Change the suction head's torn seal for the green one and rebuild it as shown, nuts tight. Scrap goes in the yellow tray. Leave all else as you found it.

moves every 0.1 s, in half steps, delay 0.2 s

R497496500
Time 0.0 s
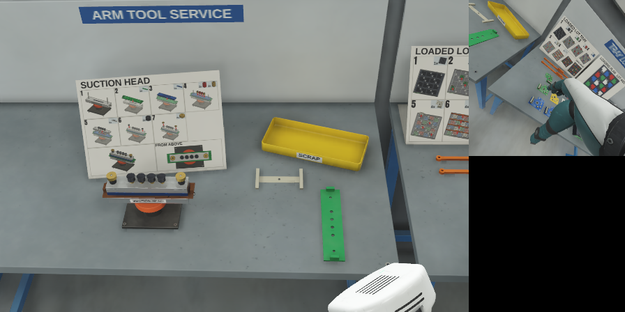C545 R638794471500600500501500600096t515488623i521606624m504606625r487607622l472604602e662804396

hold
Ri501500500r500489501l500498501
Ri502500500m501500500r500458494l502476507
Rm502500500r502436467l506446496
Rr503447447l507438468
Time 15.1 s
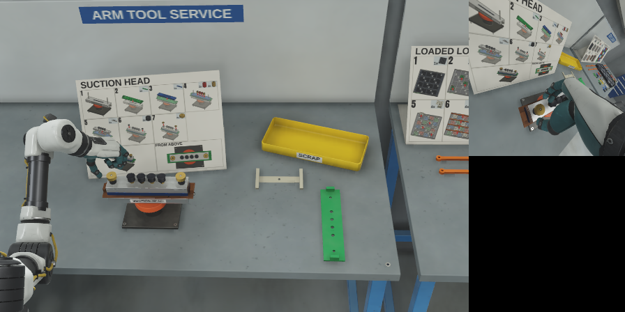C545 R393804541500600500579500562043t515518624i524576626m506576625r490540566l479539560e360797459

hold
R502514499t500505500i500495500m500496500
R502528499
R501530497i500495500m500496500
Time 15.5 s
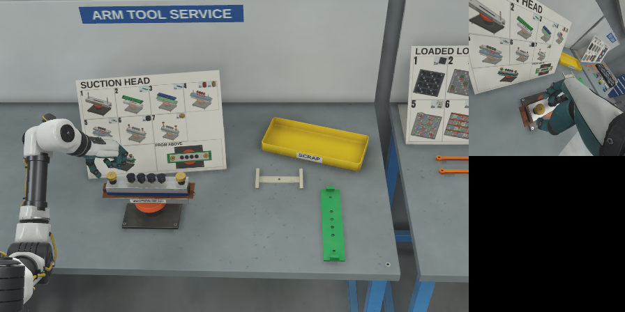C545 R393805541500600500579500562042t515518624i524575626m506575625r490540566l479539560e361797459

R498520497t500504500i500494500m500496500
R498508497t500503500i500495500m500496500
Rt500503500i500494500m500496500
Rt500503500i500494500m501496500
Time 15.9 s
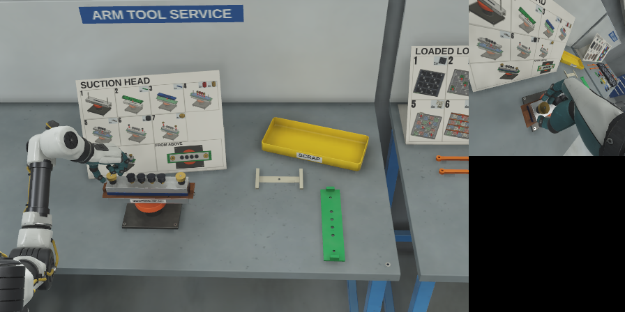C545 R393810541500600500579500562030t515524624i524567626m506569625r490540566l479539560e361799457

Rt500504500i500499499m501496500
Rt500504500i500500499m500496500
Rt500504500m500501500
Rt500499500m499500500
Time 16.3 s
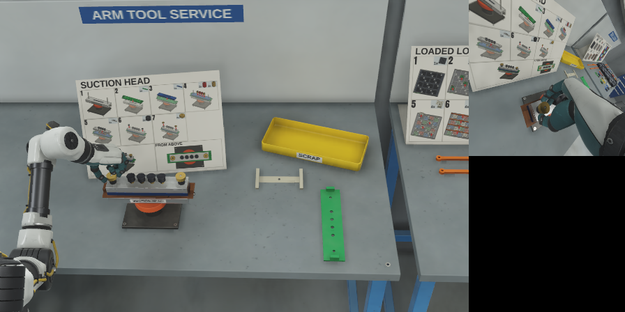C545 R393810541500600500579500562023t515528624i524566625m506566625r490540566l479539560e361799457

Rt501511497i499493499m500494498r500500499l500500499
Rt502524492i498487497m499486495r500500497l501500497
Rt502525491i498487496
Rt502523492i498488496r500500497
R498496497500492500500r500500497l501500497
R499498498500456500500
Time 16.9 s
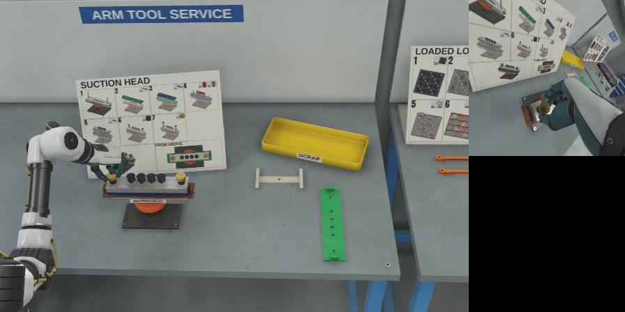C545 R393810541500600500579500562019t516531624i524564625m506565625r490540564l479539557e361799457

R499498498501416502500t501524491i498487496m500487495r500500497
R498496497501394502500t502527489i498486495m500486494r500500497l500500498
R499496498500390500500t502530487i498484494m500484493l500500498
R499498498500390500500t502531486i498483494r500501497l500500498
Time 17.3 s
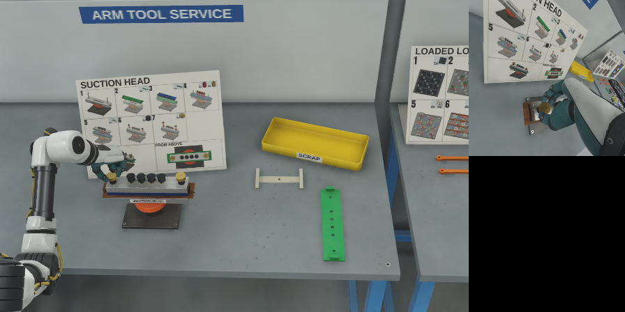C545 R393810541500600500547500588019t516531624i523564625m505564625r490540560l479539555e369803453

R497496499501398502500l500501498
R496496498501436502500i498485495
R496496498501476502500
Rr500501499l500501499
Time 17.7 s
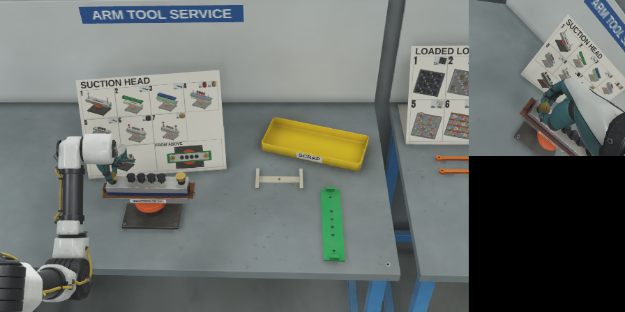C545 R393810541501600500475500597018t516531624i524563625m506564625r490540557l479540552e386803453

Rt501525491i498489497m500487495
Rt502525490i498489496l500501499
Rt503529488i497487495m500485493r499502499
Rt504532486i497485494m499483492l500501500
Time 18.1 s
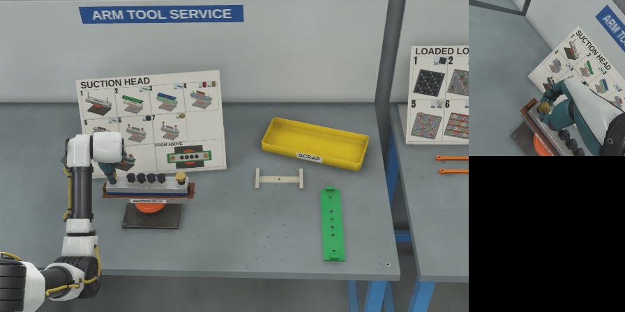C545 R393810541501600500470500595018t515531624i524563625m506564625r490541556l478541551e387802453

hold
Rt502525491i498489497m500487495
Rt501509498i500496499m501496499
Rt500499500i500501500m501501500r500499500l500499500
Rt500497500i500503500m500503500
Rt500496500i500505500m500505500
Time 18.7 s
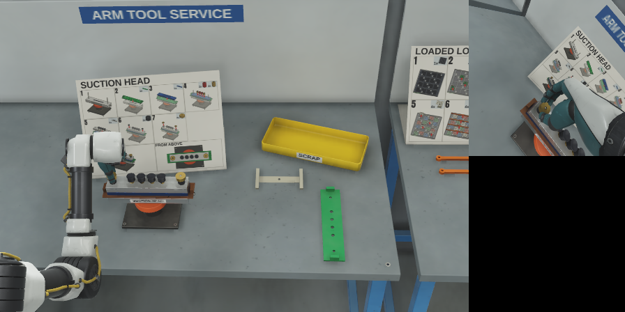C545 R393810541500600500470500595020t514529624i524563625m506565625r490543556l478542551e387802453

Rt501483500i500518500m500517500r500500503l500500501
Rt501471500i500528501m500527500r500499504l501498505
Rt501468500i500529501m500530500r500499508l501499504
Rl502498504
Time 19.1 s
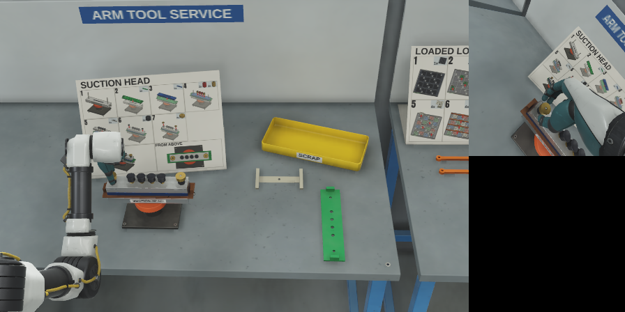C545 R393810541500600500470500595052t515514625i524580626m506581626r490542558l478541552e387802453

R499496498i500510499l501499503
Rt500498500r500500502l501499503
Rr500500502
R497496502l500500502
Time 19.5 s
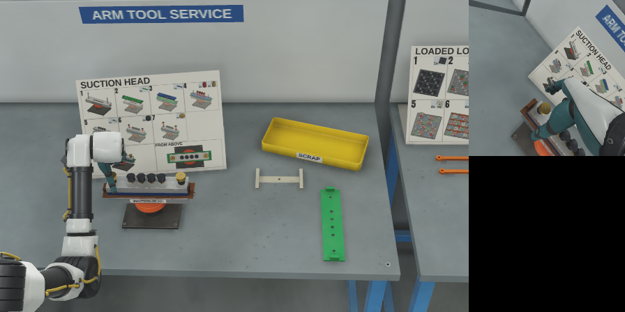C545 R393810541500600500470500595094t515492624i524600626m506601626r490541564l479539557e387802453

R490498528
R485500553
R493500558500500500500
R506498549
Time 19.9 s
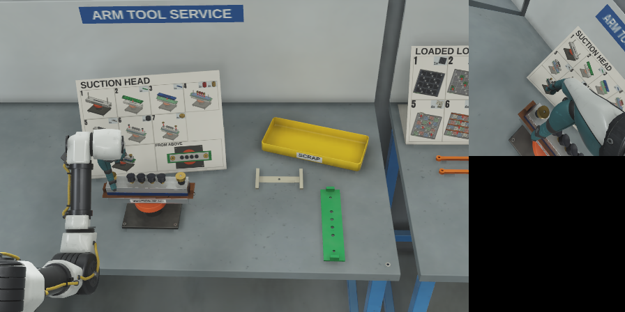C545 R392810547500600500470500595094t515492624i524601626m506601626r490541566l479539559e384799457

R503496541
R489494541t499508502
R470496535t501510503
R458496521t505511503
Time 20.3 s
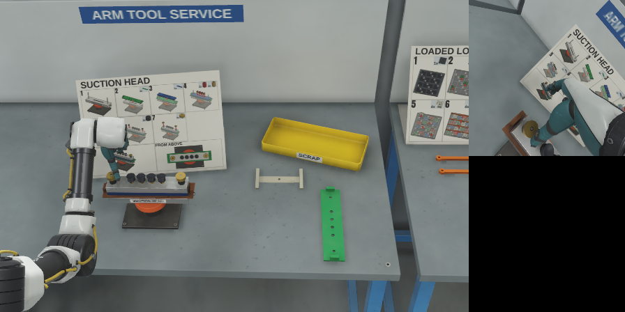C545 R393811556500600500470500595096t511486622i524601626m506601626r490541566l479539559e384793464

R459496494
R472496469t506503501
R493496454t501497500
R510496454
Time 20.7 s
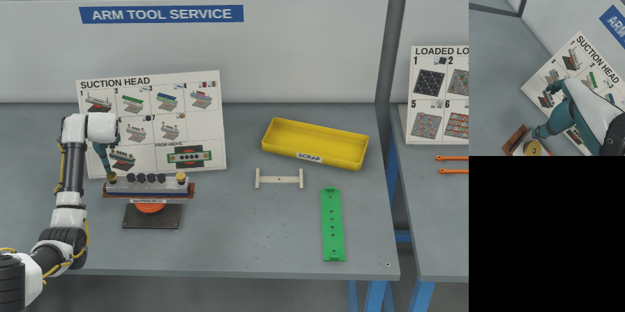C545 R385811557500600500470500595090t515497625i524601626m506601626r490541566l479539559e378794464

R527498465t498491498
R536498478t495491498
R534496504t493492498
R523496528t493496499
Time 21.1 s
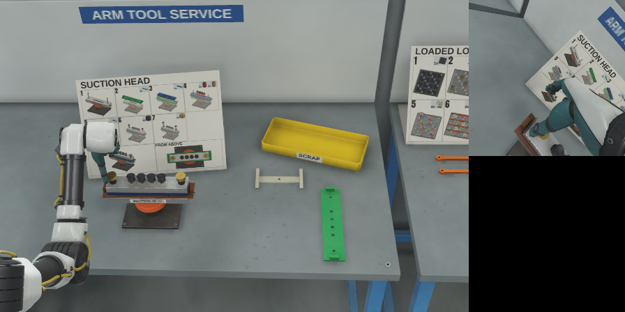C545 R389810550500600500471500596094t520492625i524601626m506601626r490541566l479539559e382798459

R502496539t496500500
R485496539t498503501
R471496532t500506502
R462496518t504509503
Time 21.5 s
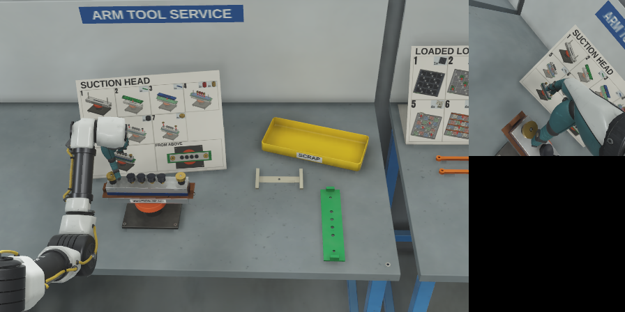C545 R392811557500600500470500595096t509484621i524601626m506601626r490541566l479539559e383793464

R462496494t507509503
R470496470t510506502
R489498455t511501501
R509498453t507497500
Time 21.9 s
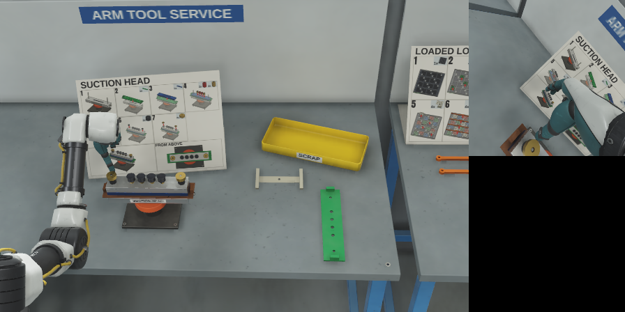C545 R386810557500600500470500595088t512498625i524601626m506601626r490541566l479539559e379793464

R528498462t505491499
R538498477t499490498
R534496504t495493498
R522496526t493496499
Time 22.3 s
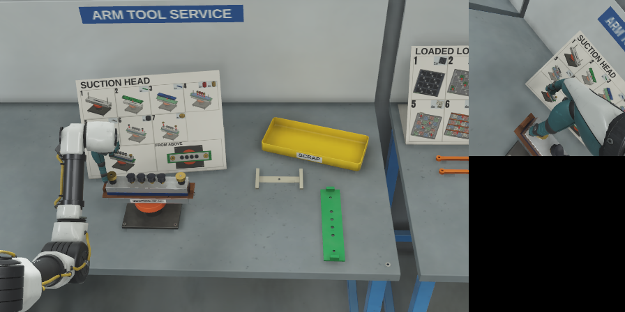C545 R390810550500600500471500596093t523494625i524601626m506601626r490541566l479539559e383798459

R502496539t495499500
R485496542t494504501
R470496535t497510503
R458496521t502513504
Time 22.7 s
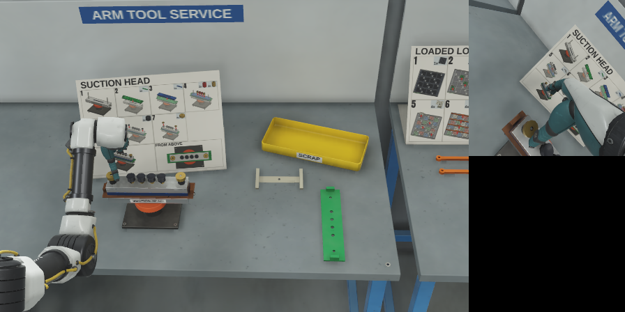C545 R393810556500600500470500596096t511482620i524601626m506601626r490541566l479539559e384793464

R462496494t507511504
R470496470t509506503
R491496455t505501501
R509496453t504496499
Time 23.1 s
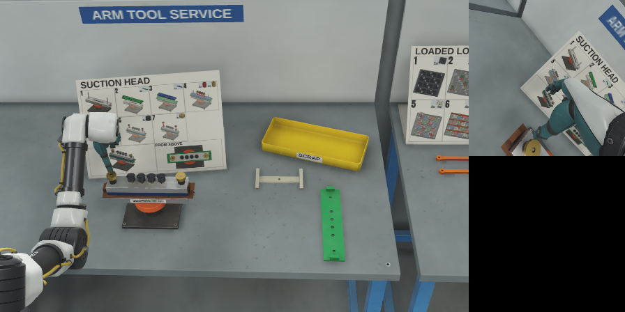C545 R386810557500600500470500595088t513499626i524601626m506601626r490541566l479539559e379794464

R526496463t501492498
R536498478t497490497
R534498504t494490498
R523496528t492494498
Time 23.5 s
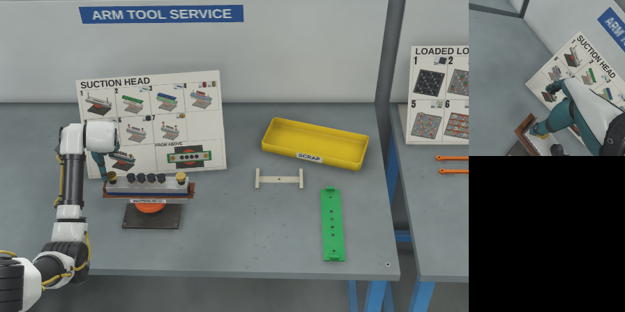C545 R389810550500600500471500596091t522495625i524601625m506601626r490541566l479539559e382798459

R503496541t495497499
R487496542t495503501
R469494533t498507502
R461494521t502510504
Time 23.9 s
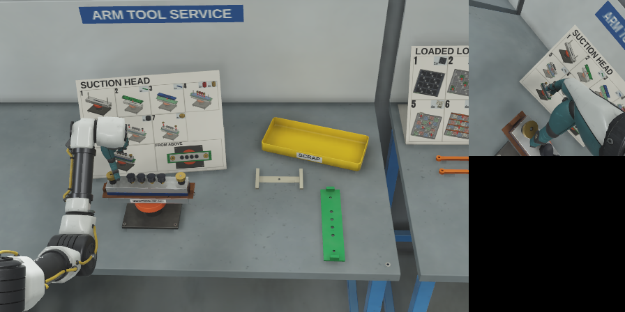C545 R393810557500600500470500596096t511482621i524601625m506601626r490541566l479539559e384793464

R470496508t507511504
Rt510507503
Rt506502501
Rt502498500
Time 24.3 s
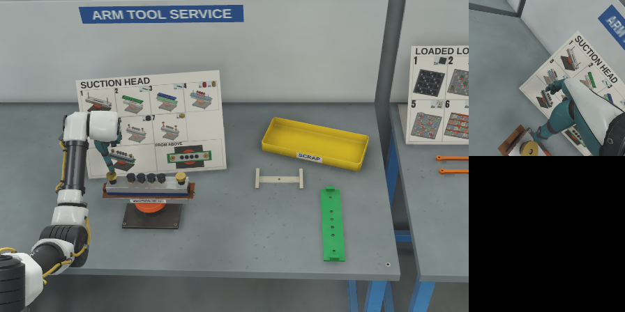C545 R387810560500600500470500595092t513495625i524601625m506601626r490541566l479539559e380791466

hold
hold
R489496483
R483496468
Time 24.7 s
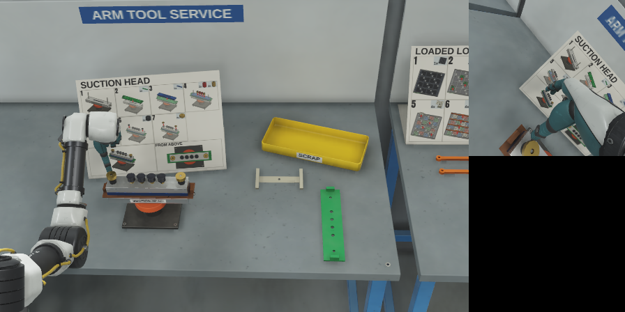C545 R387810560500600500470500595093t515493625i524601625m506601626r490541566l479539559e380791466

R493496457
R508498454t501493498
R526500461t499489497
R537498475t496490497
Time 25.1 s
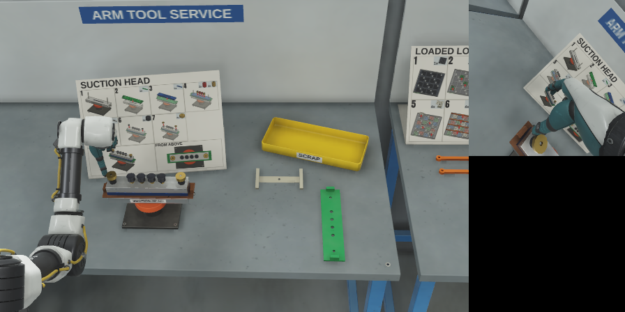C545 R386810553500600500470500596087t519499626i524601625m506601626r490541566l479539559e379796461

R536496503t494492498
R522496526t495497499
R501496540t499502501
R484496540t500504501
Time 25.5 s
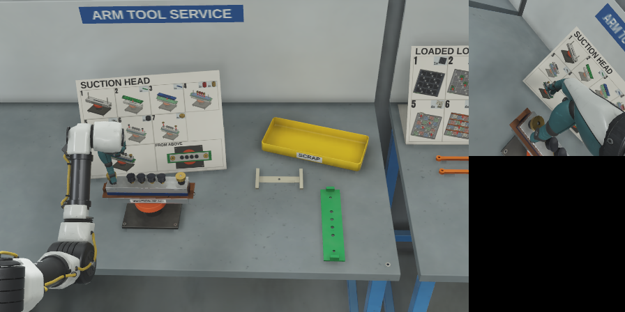C545 R393810552500600500471500596096t514488623i524601625m506601626r490541566l479539559e385796461

R468494531t502509503
R461494517t506511504
R464496493t509509503
R472498469t510504502
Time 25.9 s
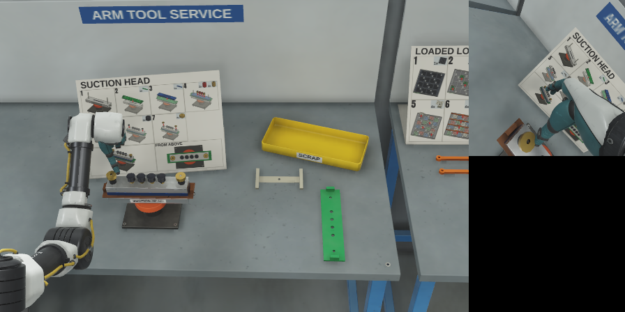C545 R389810559500600500470500595093t508493624i524601625m506601626r490541566l479539559e381791466

R493496457t502499500
R509496456t500495499
R525498466t497492498
R536498478t495491497
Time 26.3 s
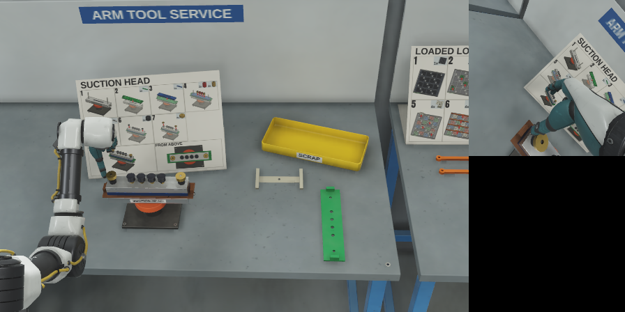C545 R386810552500600501470499596087t519499626i524601625m506601626r490541566l479539559e379797461

R534496504t493492498
R524496525t492496498
R502496539t495499499
R486496541t497504501
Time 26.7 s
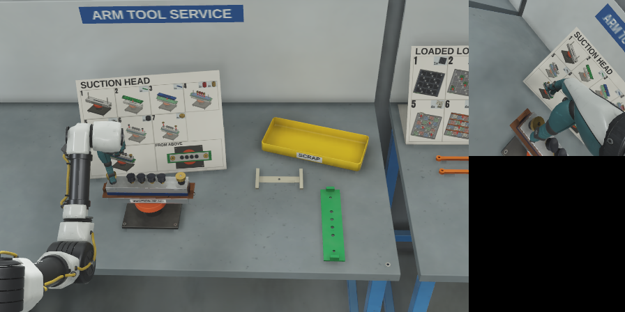C545 R393810552500600500471500596096t515486622i524601625m506601626r490541566l479539559e385796461

R469494533t500506502
R460496520t504509503
R464496493t506508502
R473496467t508505502
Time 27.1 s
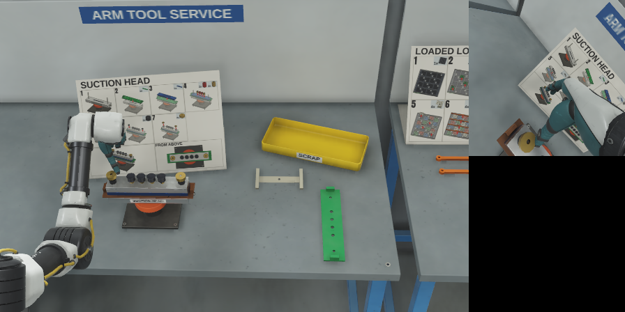C545 R389810560500600500470500595095t506491623i524601625m506601626r490541566l479539559e381791466

R491496455t503500500
R508498454t502495500
R528502462t504488499
R539502476t500485498
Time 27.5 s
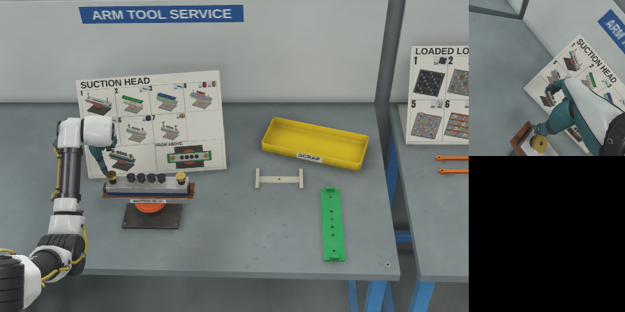C545 R385809553500600501470499595082t517504626i524601625m506601626r490541566l479539559e379796461

R537498502t496488497
R525496527t494494498
R504496541t496498499
R485496542t497502500
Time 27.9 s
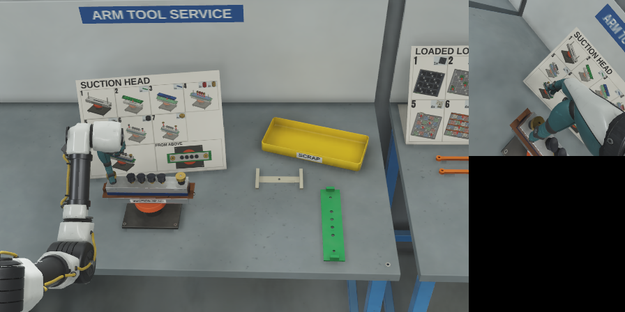C545 R393810552500600500471500596096t517487623i524601625m506601626r490541566l479539559e385796461

R468496531t499506502
R459494518t503509503
R461496492t507509504
R472498469t510505502
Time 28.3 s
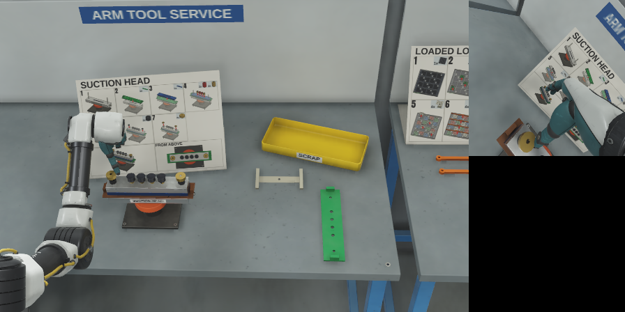C545 R389810560500600500470500595096t506489622i524601625m506601626r490541566l479539559e381791466

R493498454t506502501
R510496454
R527498465t500496499
R534498472t498497499
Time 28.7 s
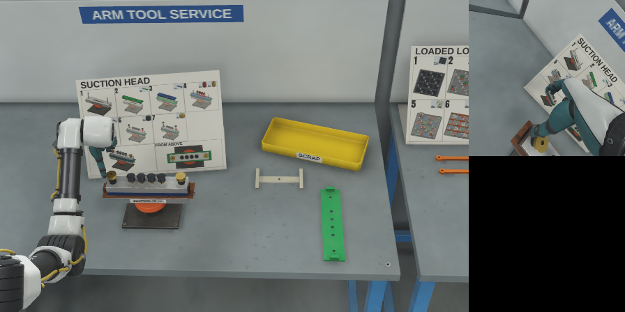C545 R386810552500600500470500596091t519496625i524601625m506601626r490541566l479539559e379797461

R531496457t497498499
R521492442t497499500
R509492456
R501494480t498500500
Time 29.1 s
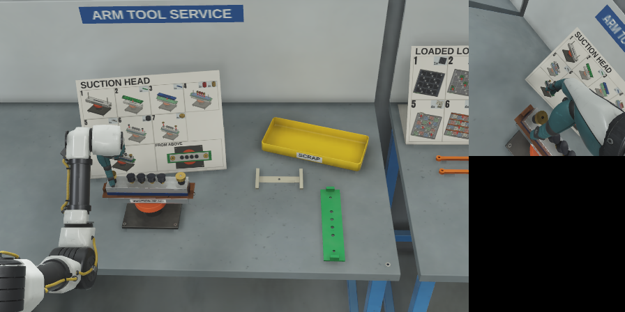C545 R393809543500600500471500596094t517492624i524601625m506601626r490541566l479539559e386801455

hold
hold
hold
hold
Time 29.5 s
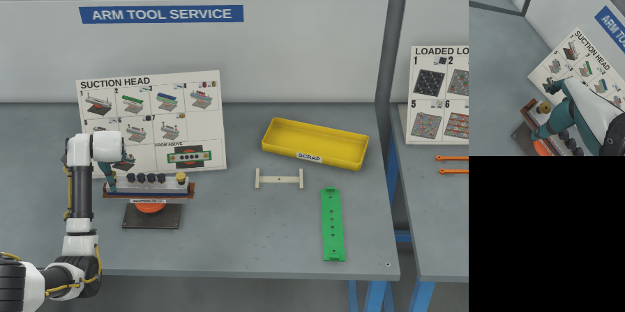C545 R393809541500600500470500596094t515493624i524601625m506601626r490541566l479539559e387802453

hold
Rt500513500i500488500m500489500
hold
Rt500511500i500490500m500489500
Rt500510500i500490500m500488500
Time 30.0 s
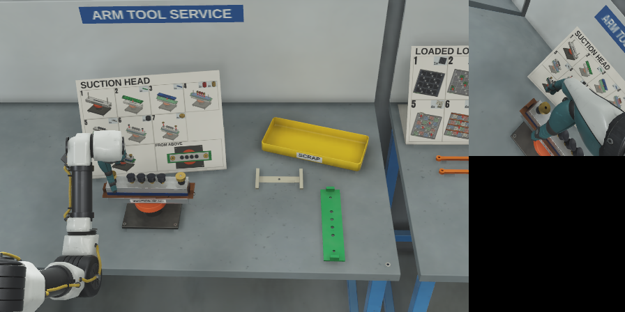C545 R393809541500600500470500596082t515499625i524594626m506596626r490541566l479539559e387802453

Rt500513500i500489500m500488500
Rt500512500i500490500m500488500
Rt500510500i500489500m500488500
Rt500509500i500488500m500488500
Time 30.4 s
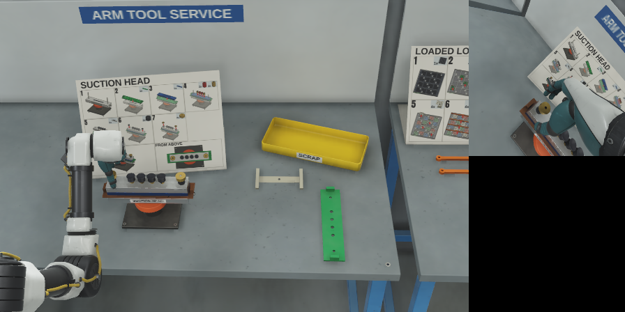C545 R393809541500600500470500596053t515513625i524581626m506581626r490541566l479539559e387802453

Rt500509500i500487500m500487500
Rt500510500i500486500m500487500
Rt500511500i500493500m500494500
Rt500505500i500498499m500498499
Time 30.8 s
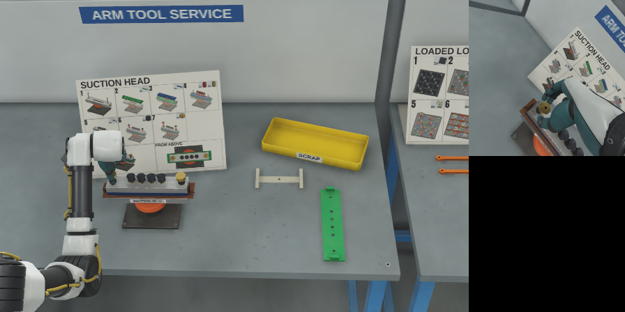C545 R393809541500600500470500596028t515524625i524567626m506566626r490541566l479539559e387802453

Rt501504498i499497498m500497497r500500499
Rt501508497i499494498m500494497r500500497l501501498
R499496498500476500500
R499496498500434500500t501509497i499493498m500493498r500500497l501501497
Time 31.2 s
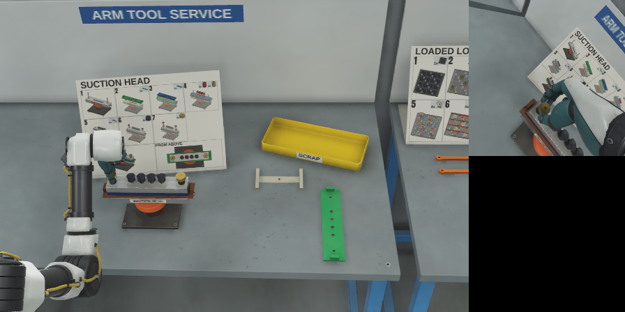C545 R393809541500600500470500596022t515527625i524564626m506565625r490541566l479539559e387802453

R499496498500402500500t501510497m500493498r500500497l501500497
R499494498501392502500t501512497i499493498m500493498
R498490497501412502500t502513497m500492498r500500497l500500498
R498486497501456502500t502514496i499493498m499492497r500500497l500500498
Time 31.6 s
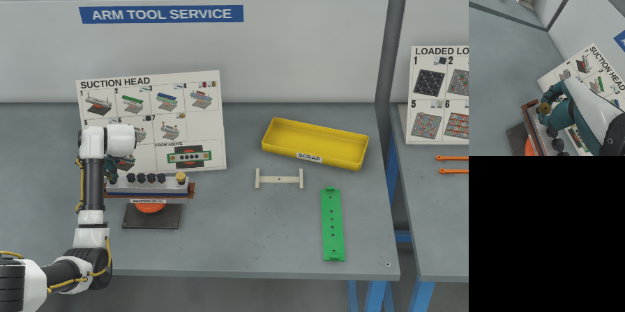C545 R393809541501600500428501569021t515527624i524562625m506563625r490541562l479540556e397794460

R498486497i498492498l500500498
Rt501512497i498494498m499494497r500501497l500501498
Rt501510498i499495499m500495498
Rl500501499
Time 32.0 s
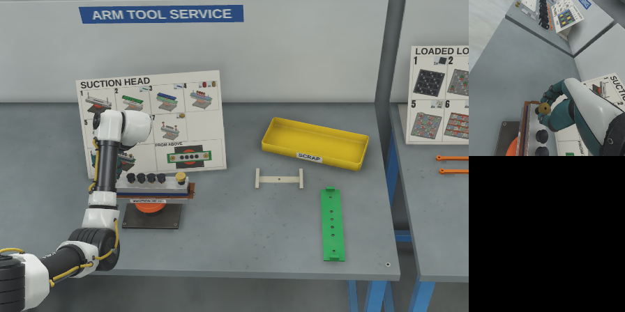C545 R393808541500600500411500545020t515528624i524562626m506563626r490540559l479540553e398790463

Rr500501499l500501499
R499490498i499494498
R498482497
R494478492r499501499
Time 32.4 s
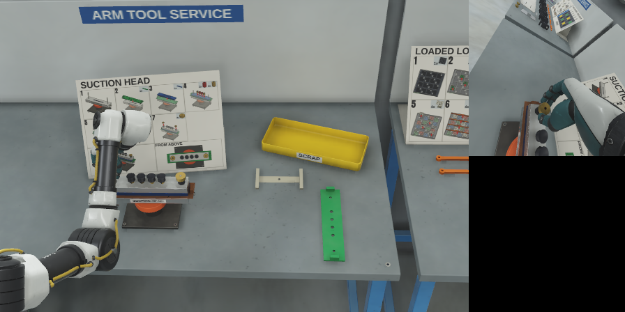C545 R393808541500600500411500545021t515527624i524563626m506563626r490542557l478541552e398790463

R491482480500502500500
R484494458500506500500
R474508433500514500500
R469524417500522500500
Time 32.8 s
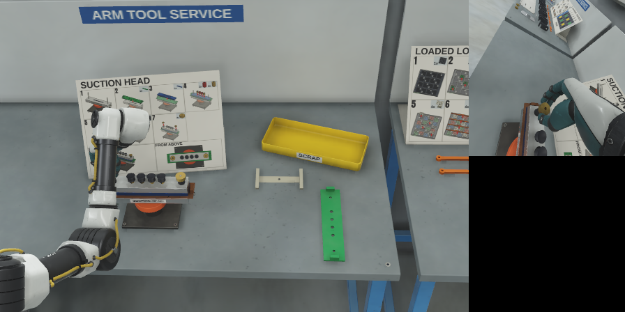C545 R392805539500600500411500546021t515527624i524562625m506563625r490543556l478541551e399792460

R468540413500526500500t501512497m500494498
R470558424498528501500t501514496i499493498m500493497
R474576436498530501500t501515496
R479588451497530499500
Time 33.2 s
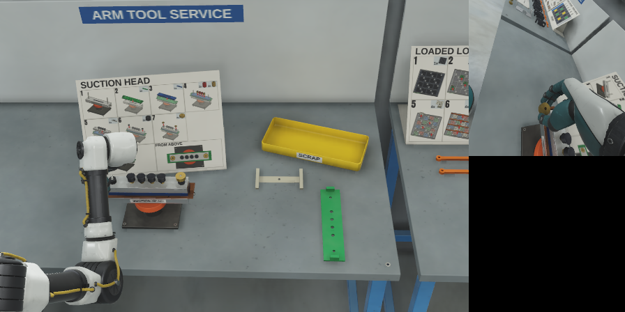C545 R387812522500600501420500560021t515527624i524562625m506563626r489543556l478541551e398807441

R487594466499528498500
R490590478500524500500t501512497i499494498m500494498
R494578487500516500500t500511497
R497562495500508500500t501512497
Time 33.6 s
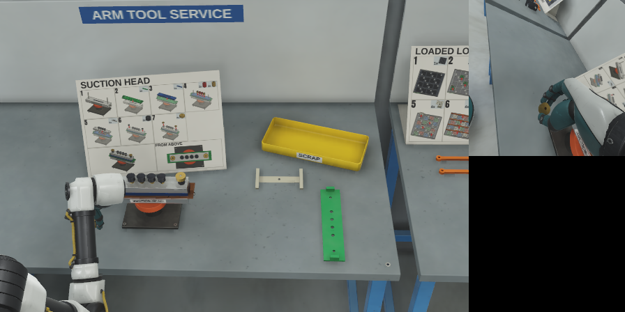C545 R383831513500600500435500576020t515527624i524562625m506563625r489543556l478541551e390816424

R497544499t501514496i498493498m499493497
R497526499t501512497i498494499
Rt501510498i499495499m500495498
Rm500495498
